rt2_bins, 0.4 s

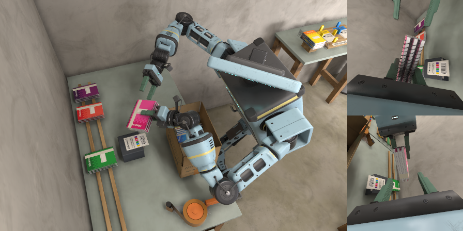R 548 -140 330, 57 77 -28, 40 4 92, 66. L 578 -29 314, 70 -62 -35, -42 4 -91, 32. Base. Camera 708 652 1211, -22 -57 -79, -95 32 3

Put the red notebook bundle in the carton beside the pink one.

0 169 77 87 114 119 86 103 86 150 132 192 156 81 255 128 128 128
